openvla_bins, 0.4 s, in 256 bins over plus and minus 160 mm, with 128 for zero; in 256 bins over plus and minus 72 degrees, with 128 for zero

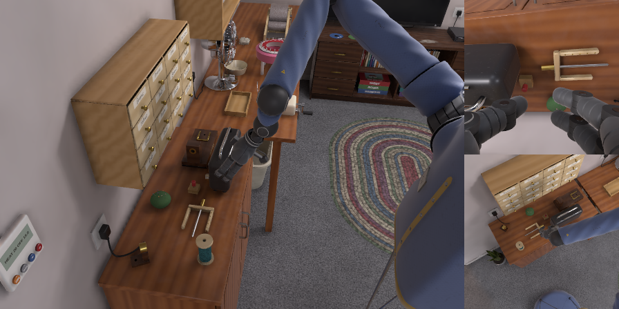R -25 52 1305, -48 53 70, -33 62 -71, 29, tips 0 -29 177, 15 23 178, -15 23 178. Camera 1074, 0 -77 -63

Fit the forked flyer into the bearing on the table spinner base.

111 167 138 103 170 157 20 128 139 125 128 120 126 128 120 126
